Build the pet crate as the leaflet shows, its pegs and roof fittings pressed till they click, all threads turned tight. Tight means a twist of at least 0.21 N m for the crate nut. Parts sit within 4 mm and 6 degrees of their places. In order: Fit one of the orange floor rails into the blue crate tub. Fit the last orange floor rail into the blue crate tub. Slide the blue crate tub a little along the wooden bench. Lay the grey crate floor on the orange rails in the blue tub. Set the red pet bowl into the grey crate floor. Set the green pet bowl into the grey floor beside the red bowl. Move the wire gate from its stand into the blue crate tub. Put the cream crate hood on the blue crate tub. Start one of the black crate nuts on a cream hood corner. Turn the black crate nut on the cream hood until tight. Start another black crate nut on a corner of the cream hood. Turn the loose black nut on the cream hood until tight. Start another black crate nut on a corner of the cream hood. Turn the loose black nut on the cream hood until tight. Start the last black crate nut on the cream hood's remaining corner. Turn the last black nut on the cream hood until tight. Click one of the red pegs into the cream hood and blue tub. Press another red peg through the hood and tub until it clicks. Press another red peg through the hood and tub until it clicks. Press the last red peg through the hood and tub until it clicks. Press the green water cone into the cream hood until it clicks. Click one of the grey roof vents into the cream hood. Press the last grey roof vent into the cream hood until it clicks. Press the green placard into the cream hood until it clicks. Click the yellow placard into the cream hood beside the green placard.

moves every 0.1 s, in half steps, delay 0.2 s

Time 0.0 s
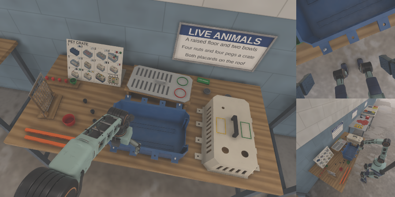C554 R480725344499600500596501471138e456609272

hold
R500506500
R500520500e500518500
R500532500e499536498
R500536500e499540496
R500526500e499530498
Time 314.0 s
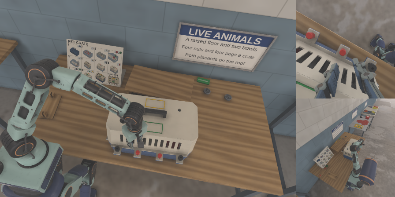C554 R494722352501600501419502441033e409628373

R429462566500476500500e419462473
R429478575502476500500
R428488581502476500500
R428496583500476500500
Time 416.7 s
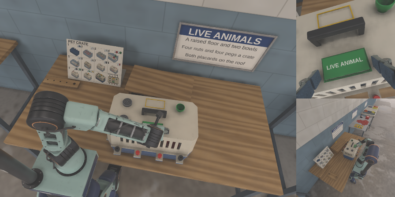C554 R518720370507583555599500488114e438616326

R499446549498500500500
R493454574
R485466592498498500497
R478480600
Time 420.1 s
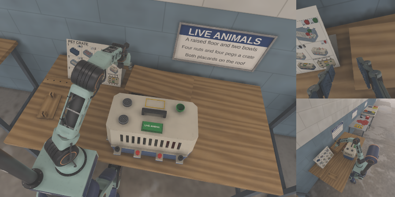C554 R474729482504588546600500491054e455630372

B500488500
B500485500
B500483500
B500480500
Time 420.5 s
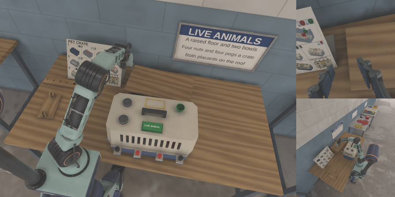C554 R479729481504588546600500491054e461630371

B500478500
B500477500
B500475499
B500473499
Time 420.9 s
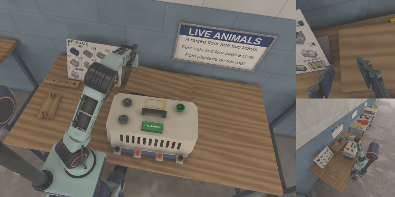C554 R488729480504588546600500491054e470630369

B500471500
B500469500
B500467500
B500466500
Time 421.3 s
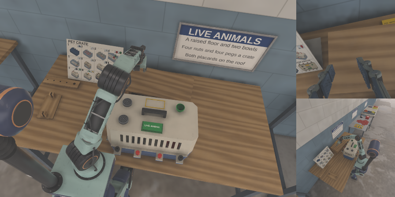C554 R500729478504588546600500490054e483630367

B500465500
B500464500
B500463500
B500462500
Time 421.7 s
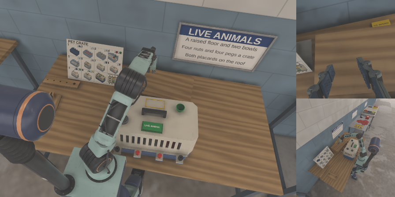C554 R516729475504588546600500490054e498630364

B500462499
B500462499
B500461500
B500460500
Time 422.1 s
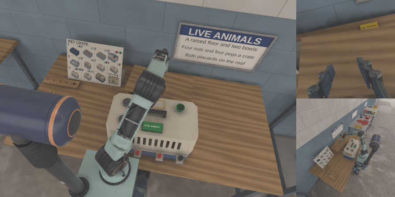C554 R533729472504588546600500490054e515630361

B500460500
B500460500
B500462500
B500462500
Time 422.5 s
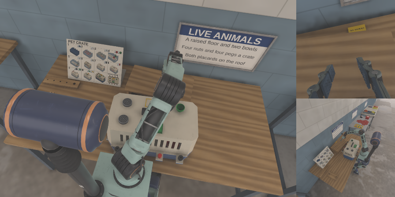C554 R550729469504588546600500490054e532630358

B500462499
B500463499
B500464500
B500465500
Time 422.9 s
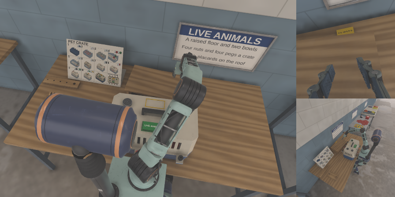C554 R567730466504588546600500490054e549630356

B500467500
B500468500
B500469500
B500472500
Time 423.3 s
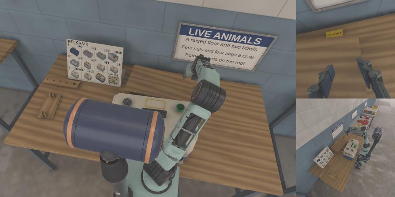C554 R582729464504588546600500490054e564630353

B500473500
B499475500
B499477499
B500479499
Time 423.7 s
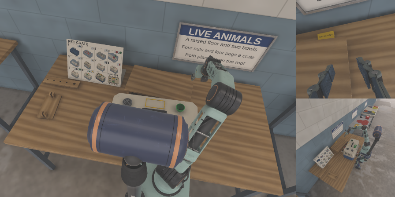C554 R594729462504588546600500490054e576630351

B501481500
B500483500
B500486500
B500488500
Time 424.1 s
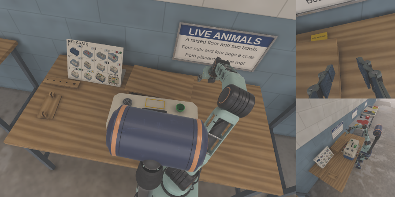C554 R603730460504588546599500490054e584630349

B500490500
B500493500
B500496500
hold
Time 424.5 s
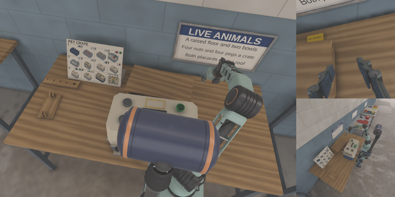C554 R608730459504588546599500490054e588630349

B503499500
B507500500
B508500500
hold
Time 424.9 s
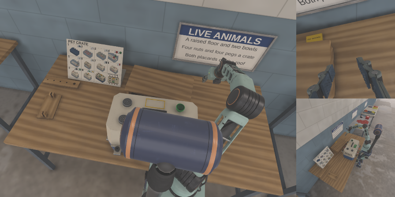C554 R609729459504588547599500490054e589630350

hold
hold
hold
hold
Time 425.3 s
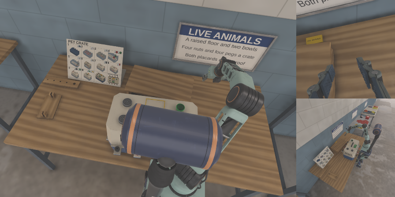C554 R610729461504588546599500490054e589630351

hold
R489506516
R477514537
R465524560498498500500
R457528573498498500496
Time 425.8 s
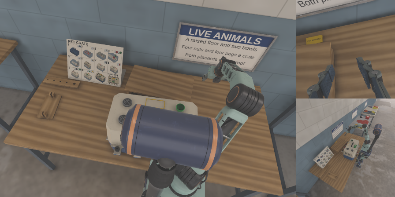C554 R608730464504588546600500490054e589632354

R451530583498500500500
R447530584498500500493
R447532584
R449534585498498498500
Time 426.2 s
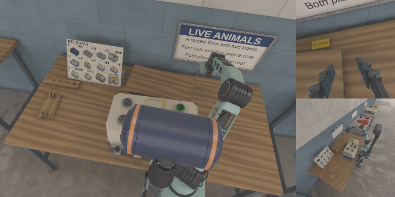C554 R598737480503590544600501491048e586642370

R447532586
R446532582500500500500
R445534576
R446536567502500500497
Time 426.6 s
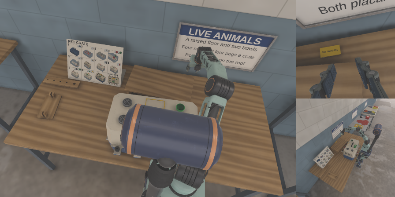C554 R586744499503591542600500492047e578659387

R455528553
R469518539502500500500
R485508519
R495502507
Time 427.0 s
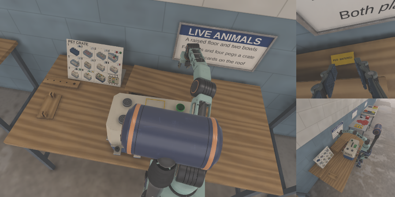C554 R575751512503591542600500492044e570676396

hold
R500500500
hold
hold
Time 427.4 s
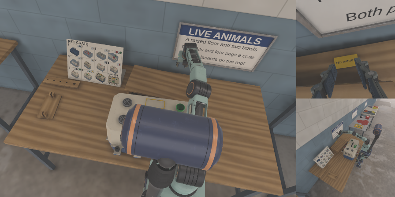C554 R574752514503591542600500492044e569677397

R499514494498508500500
R498528488496516501500
R497536484496522501500
R497538484496522501500
